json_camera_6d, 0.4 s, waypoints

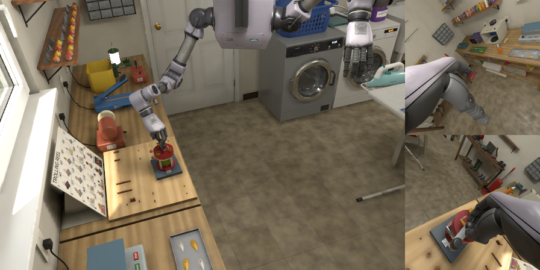R -202 22 1603, 7 80 59, 68 40 -62, 16, tips 15 30 124, 22 60 125, 5 62 125, -11 40 64, -27 38 58. L 480 -228 1093, 7 81 59, 24 -59 77, 96, tips 15 12 123, 26 -105 124, 5 -106 125, -16 -106 122, -40 -102 103. Base. Camera 1127, -7 -81 -59
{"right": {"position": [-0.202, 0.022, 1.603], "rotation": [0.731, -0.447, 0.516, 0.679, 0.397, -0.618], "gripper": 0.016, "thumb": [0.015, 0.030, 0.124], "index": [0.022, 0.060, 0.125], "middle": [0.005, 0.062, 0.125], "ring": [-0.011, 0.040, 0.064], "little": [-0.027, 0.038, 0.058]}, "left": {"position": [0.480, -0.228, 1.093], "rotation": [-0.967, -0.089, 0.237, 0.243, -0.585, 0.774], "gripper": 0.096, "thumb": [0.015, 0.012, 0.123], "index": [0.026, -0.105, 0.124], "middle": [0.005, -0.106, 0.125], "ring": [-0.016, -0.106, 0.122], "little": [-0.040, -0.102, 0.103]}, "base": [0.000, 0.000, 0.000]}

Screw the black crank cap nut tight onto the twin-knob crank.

{"right": {"position": [-0.203, 0.023, 1.601], "rotation": [0.991, 0.012, -0.134, -0.115, 0.594, -0.796], "gripper": 0.001, "thumb": [0.017, 0.048, 0.118], "index": [0.021, 0.048, 0.121], "middle": [0.005, 0.051, 0.121], "ring": [-0.011, 0.040, 0.060], "little": [-0.027, 0.038, 0.054]}, "left": {"position": [0.480, -0.228, 1.093], "rotation": [-0.967, -0.088, 0.237, 0.243, -0.585, 0.774], "gripper": 0.096, "thumb": [0.015, 0.012, 0.123], "index": [0.026, -0.105, 0.124], "middle": [0.005, -0.106, 0.125], "ring": [-0.016, -0.106, 0.122], "little": [-0.040, -0.102, 0.103]}, "base": [0.000, 0.000, 0.000]}
